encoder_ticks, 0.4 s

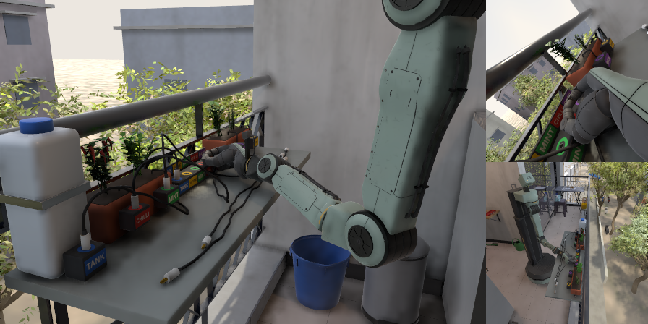R joints 15 1 100 30 -21 53, 713 -80 57, 83 53 -17, 54 -84 2, 0, tips 21 50 129, 25 61 131, 8 54 77, -14 51 68. Torso joints 536. Base. Camera -155 613 371, 68 -68 -28, -70 -71 0
2219,2061,3184,2395,1812,2651,0,21,50,129,25,61,131,8,54,77,-14,51,68,536,0,0,2048

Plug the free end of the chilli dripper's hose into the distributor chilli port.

2213,2068,3164,2429,1818,2633,3,22,40,129,24,73,131,8,52,87,-14,48,82,536,0,0,2048
